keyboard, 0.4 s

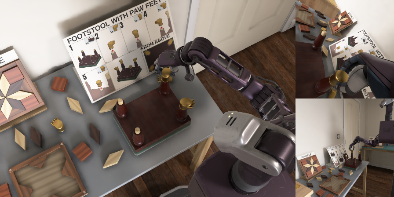R 54 1106 608, -1 100 0, -95 -1 31, 26, tips 12 19 104, 21 57 105, 4 58 105, -9 36 47, -18 35 43. Base. Camera 1314, -1 91 42, 100 1 0

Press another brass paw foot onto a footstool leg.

> d1 f8 s1 x15 thumb 1 0 1
